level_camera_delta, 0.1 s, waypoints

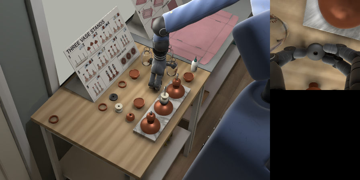R 127 1396 1310, 0 100 -2, -35 -2 -94, 35, tips 0 -30 158, 15 28 160, -15 27 160. Base. Camera 1399, 0 74 67, 100 -1 0

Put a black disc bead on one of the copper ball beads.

R500497500500499499485t500506497i500495498m500495498 B500500500
